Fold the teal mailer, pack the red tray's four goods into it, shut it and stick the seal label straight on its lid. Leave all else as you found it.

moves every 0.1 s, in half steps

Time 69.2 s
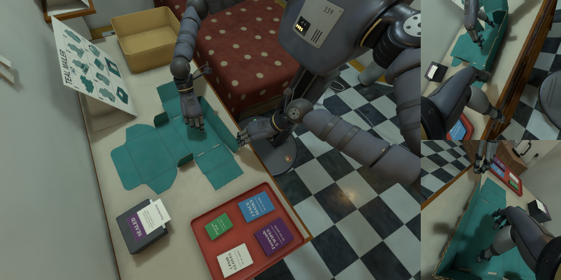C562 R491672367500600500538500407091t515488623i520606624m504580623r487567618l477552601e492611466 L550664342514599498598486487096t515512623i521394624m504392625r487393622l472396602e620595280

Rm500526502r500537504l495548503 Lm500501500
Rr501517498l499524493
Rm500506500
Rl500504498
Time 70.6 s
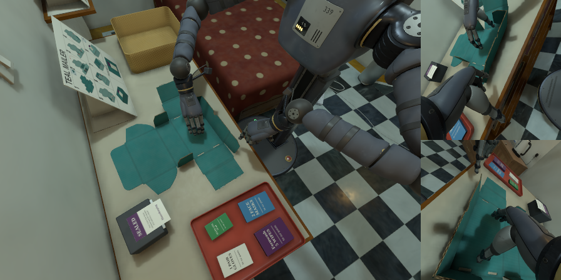C562 R491672367500600500538500407096t515488623i521606624m504606625r487606622l472604602e492611466 L550664342514599498598486487072t515512623i515395624m506456576r490460571l479462564e620595280

R500502500t500503501i500495502m500497500r500497500l500498501 L500502500r501500498
R498514500t500504501i500493502m500499500r500496500l500497502 L498514498r500500498l500500498
R496526501t500514503i500488503m500496500r500493500l500495503 L497528496r500500498
R494534501500502500500t500504501i500496500m500495500l500499501 L497536496r500500498
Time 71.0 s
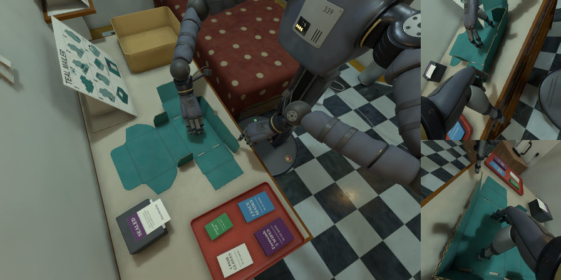C562 R491675368500600500538500407093t515493625i521598626m504604625r488602622l472601604e492612465 L550667342514599498598486487072t515512623i515395624m506456575r490460569l478461560e620596281

R494536499t500502500l500498501 L497536496500502500500r500500498
R498536500t500501500i500503499m500499500 L497536496
R500536502t500515501i500494501m500497500 L495536495e494510503
R500546504t500512501i500494501 L495536493r500500499e494510503
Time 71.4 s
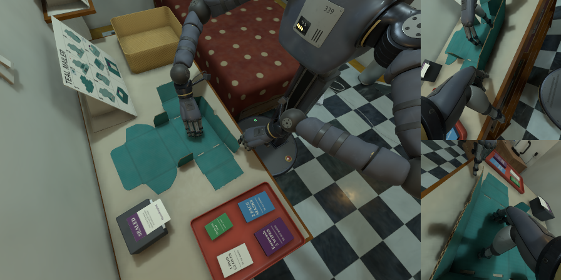C562 R490679367499600498537499407088t515495625i521597626m505599624r488599622l472598606e494614464 L549675341514599498598486486072t515512623i515395624m506456575r490460567l478461560e619599282

R499556506t500511501i500496500 L493532493
R499558508t500509501i500498500m499500501 L493522495
Rt500508501i500499500
R499558510t500507501i500501500 L493508495500500498500
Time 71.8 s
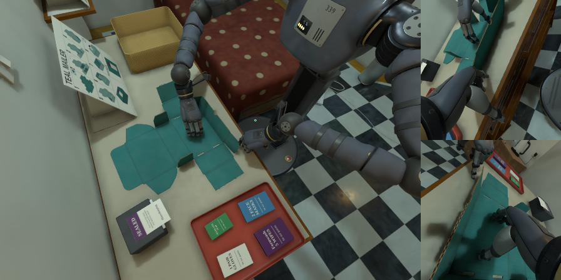C562 R490679366499600498537498407089t515492623i521595625m505597624r488599622l472598606e494615463 L549678341513599498598487486072t515512623i515395624m506456575r490460566l478461560e619601282

Rt500506501
R493506495500500498500 L493504495500500498500i501499500
hold
R493508493
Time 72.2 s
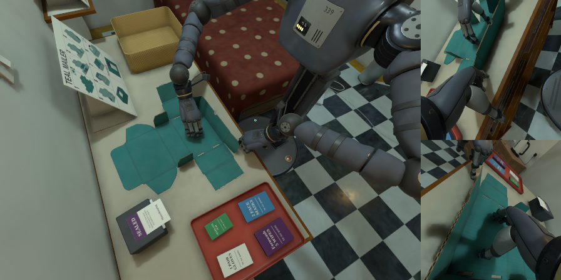C562 R489679365500600497537497407088t516494624i521596625m504598625r488599622l472598606e494615463 L548678340512599498598488485072t515512623i515395624m506456575r490460566l478461560e619601282

Rt499504501 L500504498
Li500498499
Rt499503501
R500514504i500501500 Li500499500
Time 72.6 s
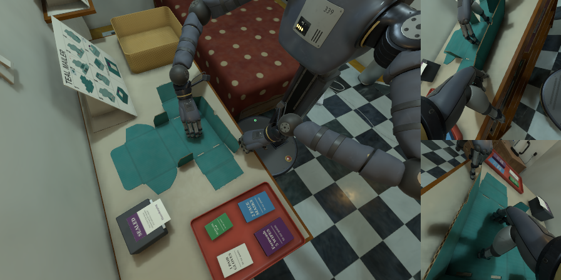C562 R489679365500600498537498407088t516495624i521596625m504599625r488599622l472598606e494615463 L548678340512599498598488486072t515512623i516395624m506456575r490460566l478461560e619601282

R501522506500500500500t499502500
R501528508502500500500
R501534510
R501540512
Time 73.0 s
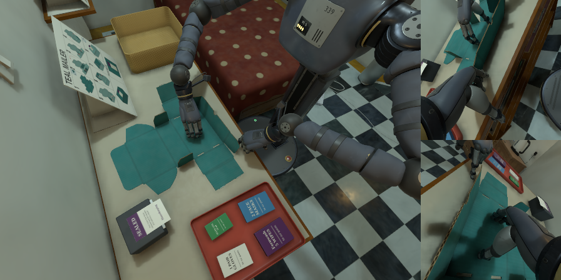C562 R489679365499600498536498407089t515494624i521597625m504598624r488599622l472598606e494615463 L549678340512599498598488486073t515512623i515393623m506456575r490460566l478461560e619601282

R502548516 Li500501500
R502554518504498497500 Li499501500
R501560520t500503501
R501562520 Li500502501
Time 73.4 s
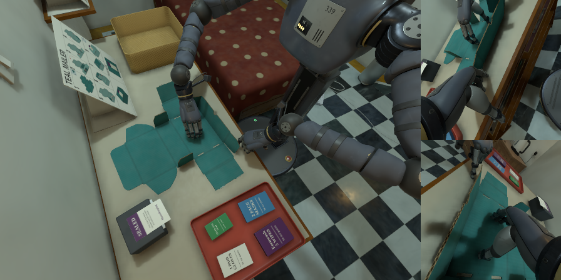C562 R490679365498600498536499407089t515494624i520598625m504598624r488599622l472598606e494615463 L549678340512599498598488486073t515512623i515392623m506456575r490460566l478461560e619601282

Li500503501
R492506497500500498500
Li500504501
hold
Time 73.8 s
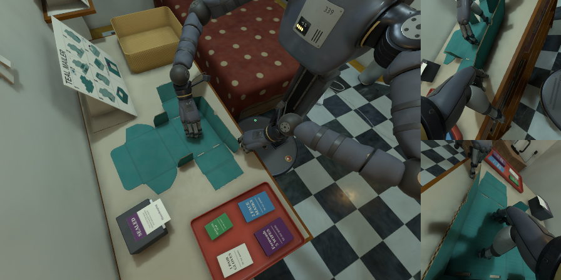C562 R488679365499600498536499407088t515495624i521598625m505598625r488599622l472598606e494615463 L548678340512599498598488485072t515512623i515395624m506456575r490460566l478461560e619601282

hold
hold
Li501502501
Li501504501
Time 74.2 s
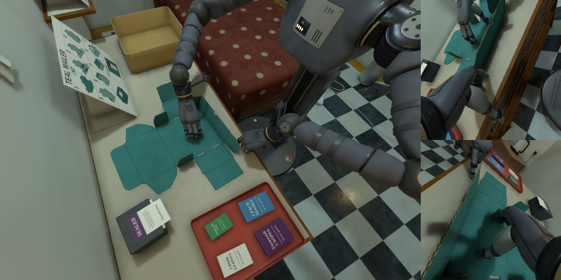C562 R489679365499600498536499407088t515496624i521598625m504598625r488599622l472598606e494615463 L548678340512599498598488485072t515512623i515395623m506456575r490460566l478461560e619601282

Li501505501
Li500506502
L500504500500500498500i500508502
Li500509503
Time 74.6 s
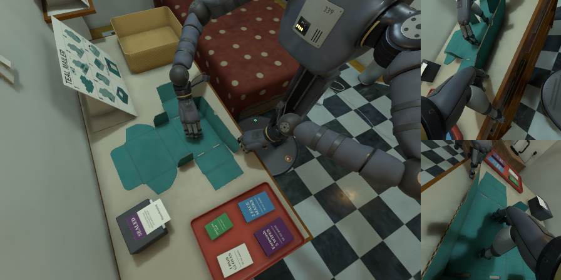C562 R489679365499600498536499407088t515496624i521598625m504598625r488599622l472598606e494615463 L548678340512599498598488485071t515512623i515396624m506456575r490460566l478461560e619601282

L500506498i500509502
Li501509502
Li501509502
Li501509502
Li500509502
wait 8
Li501508502
hold
hold
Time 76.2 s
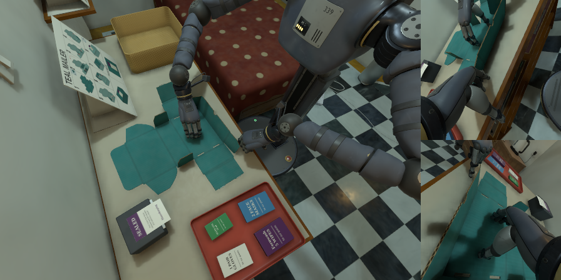C562 R489679365499600498536499407088t515495624i521598625m504598625r488599622l472598606e494615463 L547678340511599499598489485068t515512623i515402626m506456575r490460566l478461560e619601282

Li501507501
hold
hold
R503518508
R506528513502498498500
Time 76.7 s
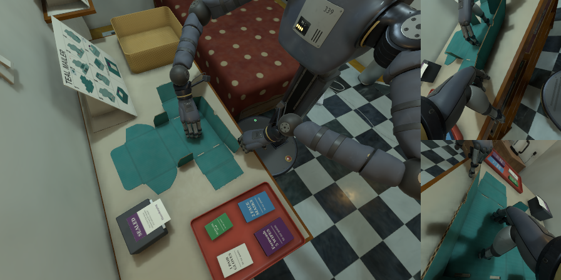C562 R489679365498600498536498407088t514496624i521598625m504598625r488599622l472598606e494615463 L548678340511599499598489485068t515512623i516402625m506456575r490460566l478461560e619601282

R508538517504498499500
R507546521504498497500
R507548521
hold
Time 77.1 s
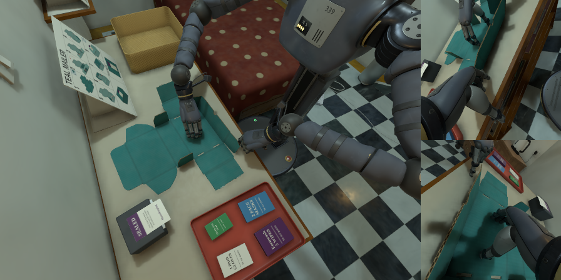C562 R489679365498600498536499407088t511496624i520598625m502599624r488599622l472598606e494615463 L548678340511599499598489485068t515512623i516402625m506456575r490460566l478461560e619601282

hold
hold
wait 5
L491504479499500494500
L479500461499500492500
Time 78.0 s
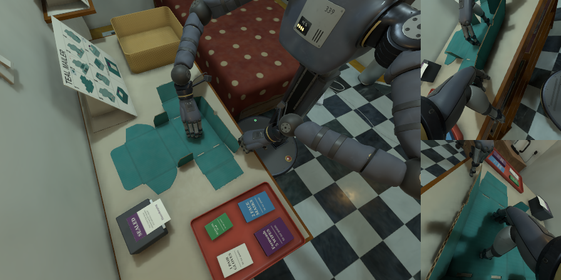C562 R489679365498600498536499407088t511496624i520598625m502599624r488599622l472598606e494615463 L548678339512599499598488485068t515512623i517403626m506456575r490460566l478461560e619600282

L464494453i499505501
L453488460
L443482473
L439480486i499499500
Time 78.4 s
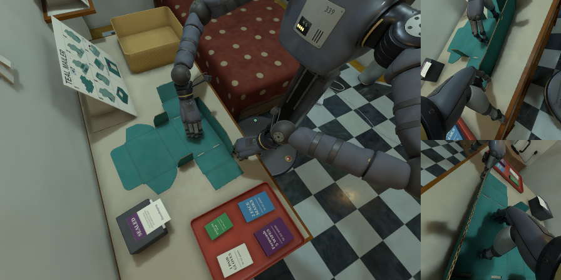C562 R489679365498600498536499407088t511496624i520598625m502599624r488599622l472598606e494615463 L540675331514599498598486485065t515512623i516409627m506456575r490460566l478461560e616597281

L437482504
L437486516i499497499e442498511
L444492529i500497499e442500513
L453496540i500496499
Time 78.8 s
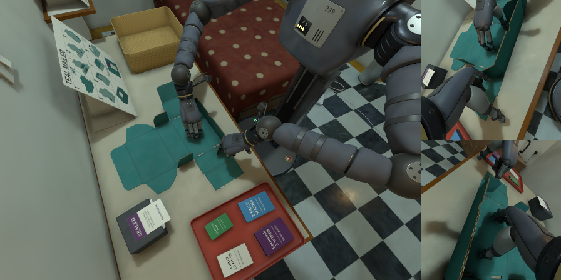C562 R489679365498600498536499407088t511496624i520598625m502599624r488599622l472598606e494615463 L528672334514599498598486485066t515512623i515407626m506456575r490460566l478461560e604596283

L463502552i501496499
L475508557
L489512557i501497500
L501516557
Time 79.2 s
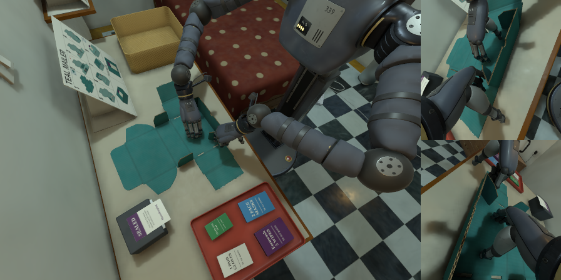C562 R489679365498600498536499407088t511496624i520598625m502599624r488599622l472598606e494615463 L524673345514599498598486486068t515512623i515403626m506456575r490460566l478461560e595600287

L508516545i501500500
L512514534
L508510517
Lm500501500
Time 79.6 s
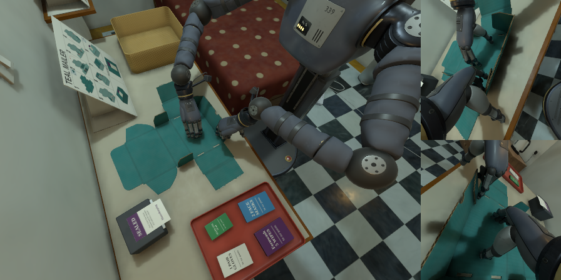C562 R489679365498600498536499407088t511496624i520598625m502599624r488599622l472598606e494615463 L526675353514599498598486486068t515512623i515402625m506456575r490460566l478461560e593604290

hold
Li501502501
Lm500500499
Li502503501
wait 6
Li503503501
L494502499500500498500
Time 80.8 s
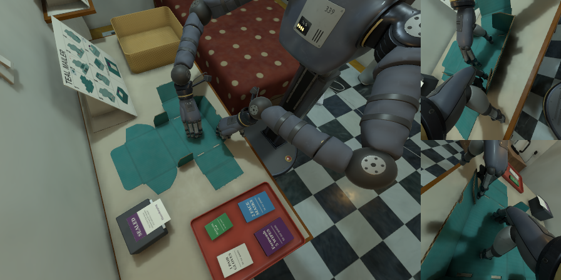C562 R489679365498600498536499407088t511496624i520598625m502599624r488599622l472598606e494615463 L526675353514599498598486486068t515512623i515403626m506457574r490460566l478461560e593605290

L487490488
L478480479500494500500
L465478477499476506500e492490499
L456482482499460510500i500501500
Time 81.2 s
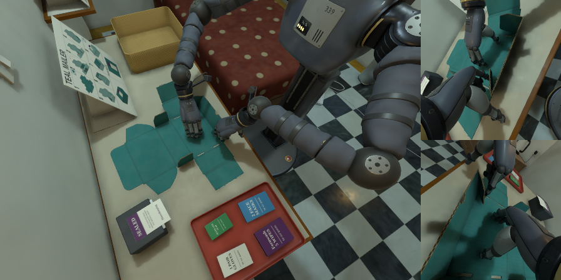C562 R489679365498600498536499407088t511496624i520598625m502599624r488599622l472598606e494615463 L523671350512599499599488494066t515512623i517406627m506457574r490460566l478461560e593603289

L451488490499452512500i499498500
L452494494497448512500i498491498
L451496492497454512500i498490497
L449498488499466510500
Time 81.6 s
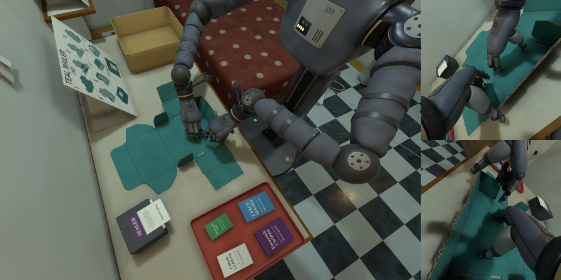C562 R489679365498600498536499407088t511496624i520598625m502599624r488599622l472598606e494615463 L513669348503600500596497529070t515513623i516398625m506457574r490460566l478461560e588608294

L456500484499482506500i500496499m500500501
L467500486
L481502492
L490496497t500494502i499505502
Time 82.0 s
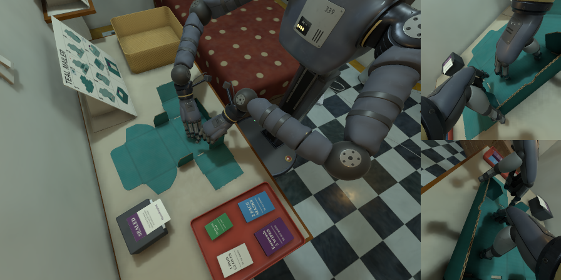C562 R489679365498600498536499407088t511496624i520598625m502599624r488599622l472598606e494615463 L507668345500600500593500537074t515514622i516394624m506457575r490460566l478461560e585609296

L496474500t500491503e495480493
L501452494t500497501
L509448473500498498500t500502499i500506500
L518458450500502498500i500511501
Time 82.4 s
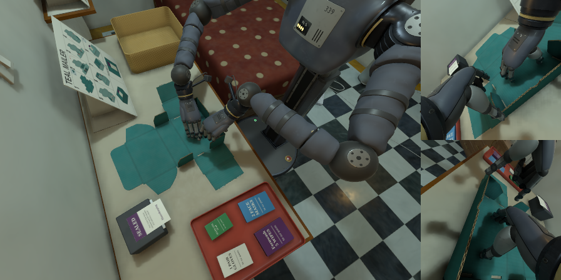C562 R489679365498600498536499407088t511496624i520598625m502599624r488599622l472598606e494615463 L508659343500600500593500537066t515510624i515401625m506457575r490460566l478461560e586604293

L523478430500520500500t500493502i500507501m500500499
L524496424501538504500t500478503i501514502m500500497r500500498l501499498
L521510430503552506500t499488501i500502499m500500499r500499500l501500500e592462457
L517516442503562506500t500493497i500505491m500500501e579460467
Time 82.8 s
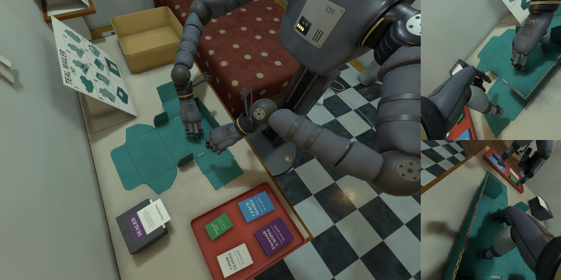C562 R489679365498600498536499407088t511496624i520598625m502599624r488599622l472598606e494615463 L514657329497600501599502514044t515495626i515415627m506457573r490460565l479461559e603597284

L512516449503564508500t500498493i500503487r500500501l500500501e562456475
L510516453503562508500t500492487i500502491e541448481
L507514459503552506500t500491486i500503493e514444488
L505512462503542506500t500495491i500503494e505458493
